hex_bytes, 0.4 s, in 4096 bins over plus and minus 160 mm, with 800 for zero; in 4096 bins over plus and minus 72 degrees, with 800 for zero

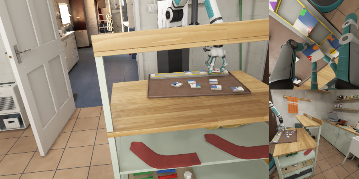R 507 438 1309, 0 100 0, 94 0 -34, 58, tips 0 -36 146, 110 -36 132, 21 31 146, -22 31 146, -110 -35 132. Base. Camera 496, -3 38 92, 100 9 0

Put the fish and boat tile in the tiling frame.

8E87388017FF7FFBD4B99800800800800800800800800800800800800800800800800800800
